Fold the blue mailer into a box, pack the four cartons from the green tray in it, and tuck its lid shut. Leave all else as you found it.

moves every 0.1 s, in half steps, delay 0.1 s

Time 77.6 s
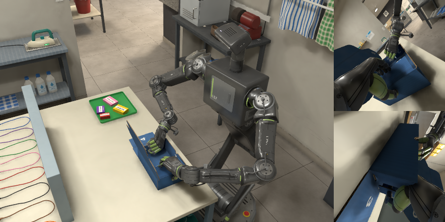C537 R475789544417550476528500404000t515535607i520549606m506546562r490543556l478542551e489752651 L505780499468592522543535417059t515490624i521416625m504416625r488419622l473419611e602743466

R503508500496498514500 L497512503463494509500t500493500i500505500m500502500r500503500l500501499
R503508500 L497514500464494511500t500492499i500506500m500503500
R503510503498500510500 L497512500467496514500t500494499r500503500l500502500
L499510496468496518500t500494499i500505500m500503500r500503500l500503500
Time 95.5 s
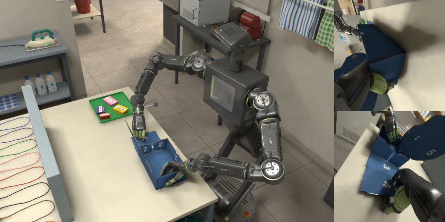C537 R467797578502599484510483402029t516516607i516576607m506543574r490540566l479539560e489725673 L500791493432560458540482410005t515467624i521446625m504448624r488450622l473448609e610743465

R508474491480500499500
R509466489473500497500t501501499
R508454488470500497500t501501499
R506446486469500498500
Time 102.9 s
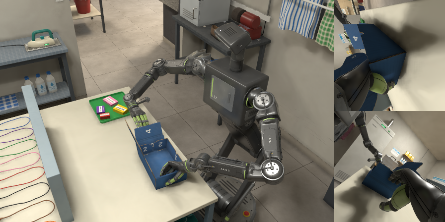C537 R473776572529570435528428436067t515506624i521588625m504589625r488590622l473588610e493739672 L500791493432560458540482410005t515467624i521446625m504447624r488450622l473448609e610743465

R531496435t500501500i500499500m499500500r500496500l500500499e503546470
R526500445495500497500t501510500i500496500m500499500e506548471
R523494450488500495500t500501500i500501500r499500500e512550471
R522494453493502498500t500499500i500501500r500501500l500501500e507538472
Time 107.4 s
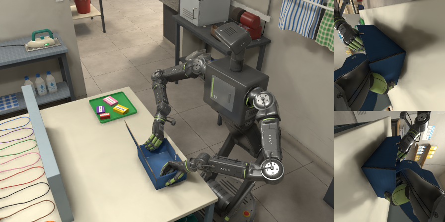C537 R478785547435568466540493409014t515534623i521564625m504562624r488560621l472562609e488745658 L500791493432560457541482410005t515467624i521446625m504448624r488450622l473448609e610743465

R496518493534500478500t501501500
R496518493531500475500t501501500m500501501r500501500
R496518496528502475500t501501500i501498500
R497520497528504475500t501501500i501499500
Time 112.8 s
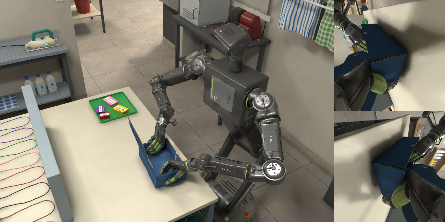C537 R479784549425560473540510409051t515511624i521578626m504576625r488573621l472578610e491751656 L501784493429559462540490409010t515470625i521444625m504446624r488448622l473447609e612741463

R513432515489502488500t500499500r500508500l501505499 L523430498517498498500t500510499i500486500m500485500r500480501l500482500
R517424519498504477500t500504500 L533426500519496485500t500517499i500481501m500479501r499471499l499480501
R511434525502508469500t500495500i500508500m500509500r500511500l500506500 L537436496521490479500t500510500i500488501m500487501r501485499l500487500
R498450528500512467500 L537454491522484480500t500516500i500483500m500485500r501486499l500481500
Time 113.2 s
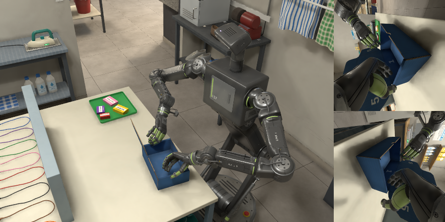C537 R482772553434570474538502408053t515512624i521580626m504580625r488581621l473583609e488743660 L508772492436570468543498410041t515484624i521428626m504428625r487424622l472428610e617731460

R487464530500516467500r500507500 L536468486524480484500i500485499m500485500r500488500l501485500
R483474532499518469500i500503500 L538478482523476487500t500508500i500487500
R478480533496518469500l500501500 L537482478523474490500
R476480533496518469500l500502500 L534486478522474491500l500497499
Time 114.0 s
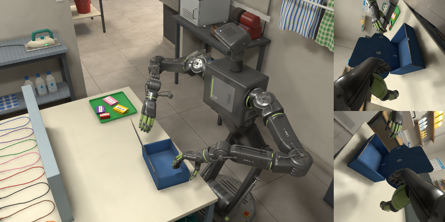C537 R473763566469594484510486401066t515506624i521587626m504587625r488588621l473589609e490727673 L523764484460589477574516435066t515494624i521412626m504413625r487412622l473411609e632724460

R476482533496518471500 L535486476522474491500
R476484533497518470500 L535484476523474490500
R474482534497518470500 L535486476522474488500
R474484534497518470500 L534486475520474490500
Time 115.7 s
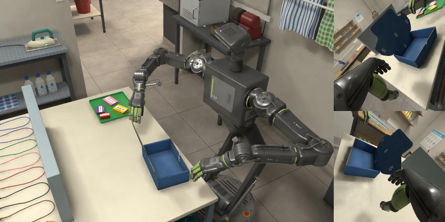C537 R466758577497599483485483403066t515506624i521587626m504587625r488588621l473589609e494719680 L542758472483598503597517485066t515494624i521412626m504413625r487412622l473411609e649715465

hold
L501500501
B498496503
B491486512
B483473524
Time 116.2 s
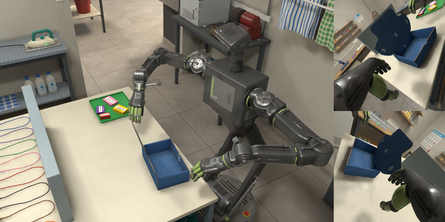C537 R466758576497599483485483403066t515506624i521587626m504587625r488588621l473589609e492719681 L543758472483598503597517486066t515494624i521412626m504413625r487412622l473411609e650715468

B477461534
B473454540
R498498510 B472452542
B473454541
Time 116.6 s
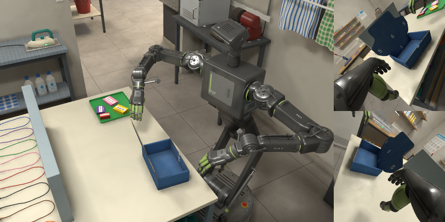C537 R465758586499598483497483402066t515506624i521587626m504587625r488588621l473589609e480719692 L555757492483598500598517497066t515494624i521412626m504413625r487412622l473411609e661715498

B477461535
B483471526
B491485514
hold
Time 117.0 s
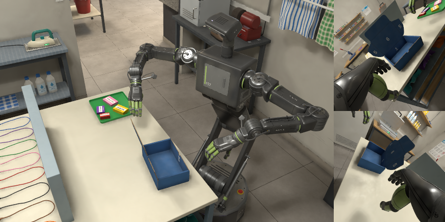C537 R464758591501598482505482402066t515506624i521587626m504587625r488588621l473589609e470720697 L561757504483598499598517505066t515494624i521412626m504413625r487412622l473411609e667715519

hold
hold
hold
hold
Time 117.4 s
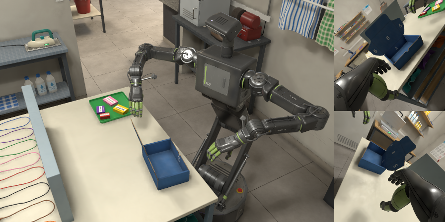C537 R465758589501599483505483402066t515506624i521587626m504587625r488588621l473589609e470719696 L562759502483598499598517506066t515494624i521412626m504413625r487412622l473411609e667715518

hold
hold
hold
hold
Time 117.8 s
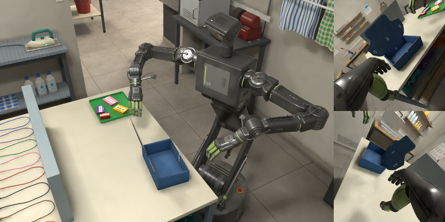C537 R464758590501598483505483402066t515506624i521587626m504587625r488588621l473589609e470719697 L561758503483598499598517505066t515494624i521412626m504413625r487412622l473411609e667715519

hold
R494500527501516499500t500488501i500511500m500512501r500511500l500508497
R484502554501530499500
R482500564501536499500i500509500m500510500r500510500l500508497
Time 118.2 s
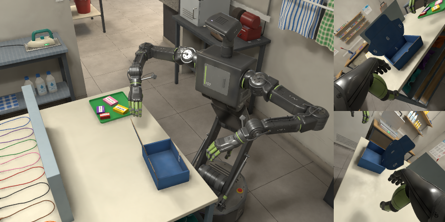C537 R463758593500599484497484401079t515500625i521594626m504593626r488593622l473593608e473713702 L561758503483599499598517506066t515494624i521412626m504413625r487412622l473411609e667715519

R484500563503536497500l500505498
R481502560503536497500i500501500
R481504560503536497500
R481502560503536497500
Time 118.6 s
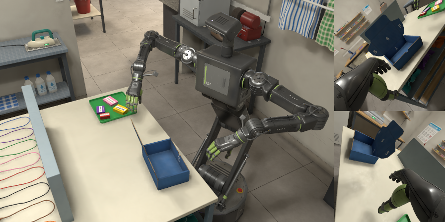C537 R459759607498599485470485406090t515494625i521599626m504599625r488600622l473599605e482699711 L561758503483598499598517506066t515494624i521412626m504413625r487412622l473411609e667715519

R481502560503536497500
R482502561503536497500
R482502561503536497500
R481502560503536497500
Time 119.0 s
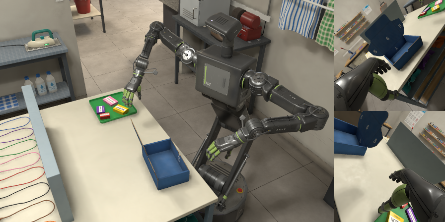C537 R454760620496599488446488417090t515494625i521599626m504599625r488600622l473600605e490689716 L561758503483598499598517506066t515494624i521412626m504413625r487412622l473411609e667715519

R480502558503536497500
R481502560503536497500
R481504560503536497500
R481504560503536497500
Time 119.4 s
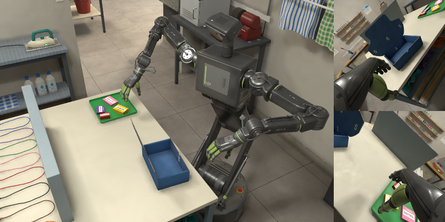C537 R450761633496599491425491435090t515494625i521599626m504599625r488600622l473600605e498685719 L561758503483598499598517506066t515494624i521412626m504413625r487412622l473411609e667715519

R481502560504536496500
R481502560504536496500
R478502560503536497500
R478502560503536497500
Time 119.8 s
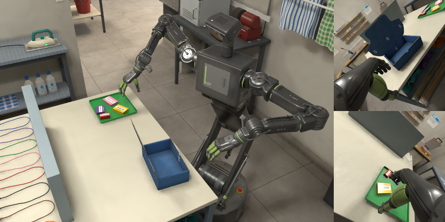C537 R446762647497600494410495457090t515494625i521599626m504599625r488600622l473600605e503682721 L561758503483598499598517506066t515494624i521412626m504413625r487412622l473411609e667715519

R481502560503536497500e518498508
R483504559503534497500e515502508
R481502560503534497500
R480502558503536497500
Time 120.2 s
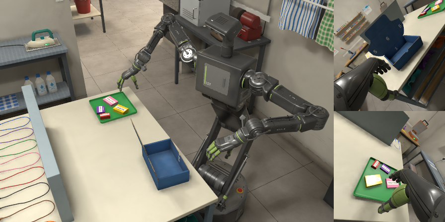C537 R441763660498600496402497483090t515494625i521599626m504599625r488600622l473600605e507682723 L561758503483598499598517506066t515494624i521412626m504413625r487412622l473411609e667715519

R480504558504536496500
R478504560506536497500
R483502556504534499500
R490500533501520499500
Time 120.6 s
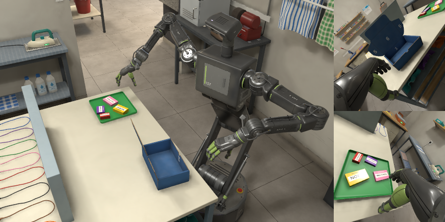C537 R437764673499600499401500510090t515494625i521599626m504599625r488600622l473600605e507682723 L561758503483598499598517506066t515494624i521412626m504413625r487412622l473411609e667715519

hold
hold
R501498499
hold
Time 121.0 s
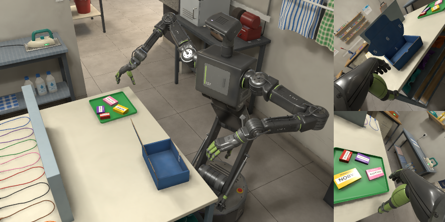C537 R436764676500600500401500515090t515494625i521599626m504599625r488600622l473600605e507681723 L561758503483598499598517506066t515494624i521412626m504413625r487412622l473411609e667715519

hold
hold
R499500499
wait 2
R501498499
hold
R495500497500492500500t500508500i500496500m500495500r500495500l500494503
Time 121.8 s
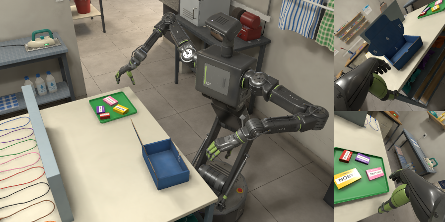C537 R436764676500600500401500515090t515494625i521599626m504599625r488600622l473600605e507682723 L561758503483598499598517506066t515494624i521412626m504413625r487412622l473411609e667715519

R479506492500478500500
R468512488500468500500t500502499m500495500r500495500l500498501
R465514488500464500500t500500499i500497500m500496500r500496500l500498501
R465512488500464500500t500501500i500497500
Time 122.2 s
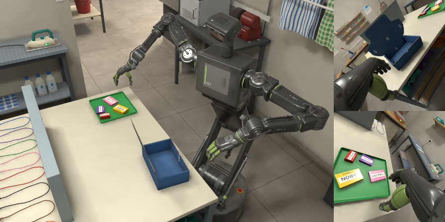C537 R431766674500600500400500498079t515500625i521595626m504594625r488594622l473595607e504682722 L561758503483598499598517506066t515494624i521412626m504413625r487412622l473411609e667715519

R467512487500464500500t500499500i500499500m499500500
R467512487500464500500t500505500i500499500m500499500
R467510487499466501500t500501500i500499500
R467510490499466501500t500504500m500498500
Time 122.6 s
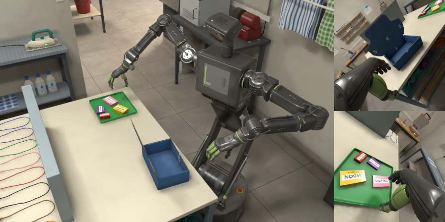C537 R423769671501600500404501471075t515503625i521593626m504592625r488592622l473594608e497683718 L561758503483598499598517506066t515494624i521412626m504413625r487412622l473411609e667715519

R467512490501464501500t500499500m500499500
R465512488501464501500
R467512487500464500500
R468512488500464500500
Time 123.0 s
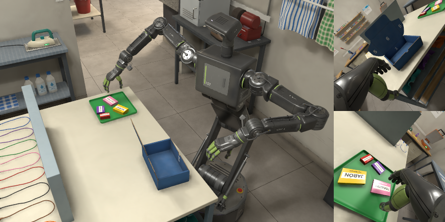C537 R414773668501600500417500445074t515503625i521592626m504591625r488592622l473594608e492691717 L561758503483598499598517506066t515494624i521412626m504413625r487412622l473411609e667715519

R468512488500462500500
R475508490499470501500
hold
R500498500501496501500
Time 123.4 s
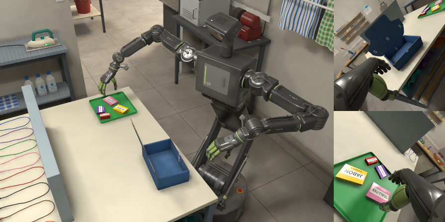C537 R409775666500600499429500429074t515503625i521592626m504591625r488592622l473594608e487699716 L561758503483599499598517506066t515494624i521412626m504413625r487412622l473411609e667715519

hold
hold
R503520500t500501500
R501546501t500506500i500498500m500498500
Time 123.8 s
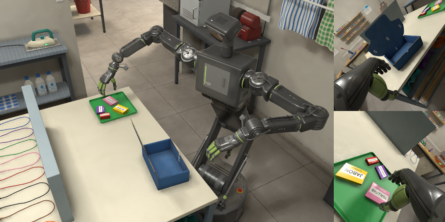C537 R409777666500600500430500429074t515503625i521592626m504591625r488592622l473594608e487700716 L561758503483598499598517506066t515494624i521412626m504413625r487412622l473411609e667715519

R501562501t500501500i500501500m500499500
R501566501t500498500i501500500m500501500
R503556500m500501500
R501540501i500499500
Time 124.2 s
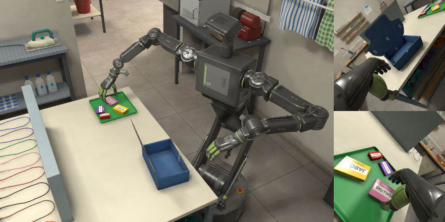C537 R409789666500600500430500429073t515504625i521592626m504591625r488592622l473594608e483704713 L561758503483599499598517506066t515494624i521412626m504413625r487412622l473411609e667715519

R501518501
R503504500
hold
Rt500503500i500497500m500495500r500495500l500496502
